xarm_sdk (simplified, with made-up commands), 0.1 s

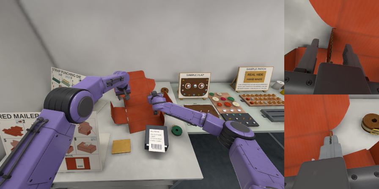R 722 -98 81, 89 6 -46, 14 -98 13, 2. L 699 109 83, 27 6 -96, 23 -97 0, 50. Base. Head -2 42. Camera 133 -3 621, 74 -3 -67, -4 -100 0
right.set_servo_cartesian([722.2, -98.2, 81.0, 164.6, -61.6, 21.6])
right.set_gripper_position(17)
left.set_servo_cartesian([698.9, 109.1, 83.2, 179.9, -16.3, 13.1])
left.set_gripper_position(453)
base.move(0.0, 0.0, 0.0)
head.move(-2.0, 42.3)

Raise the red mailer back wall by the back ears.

right.set_servo_cartesian([723.2, -98.6, 80.5, 164.0, -62.0, 22.2])
right.set_gripper_position(0)
left.set_servo_cartesian([701.0, 109.8, 82.9, 180.0, -15.8, 13.1])
left.set_gripper_position(91)
base.move(-0.1, 0.0, 0.0)
